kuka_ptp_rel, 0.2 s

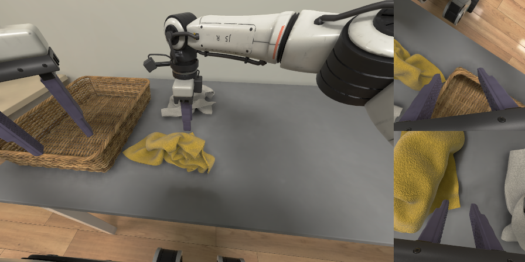R joints 108 -8 -105 55 -65 86 -32, 507 74 845, 0 0 -100, 100 4 0, 41. L joints 119 66 -78 123 -57 114 -74, 301 278 972, 0 0 -100, -65 76 0, 70. Torso joints 201. Base. Head 6 46. Camera 150 8 1171, 69 7 -72, 10 -100 0

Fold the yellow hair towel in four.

R: PTP_REL {A1 -0.67, A2 0.48, A3 0.24, A4 1.02, A5 -0.84, A6 -0.45, A7 -4.53}
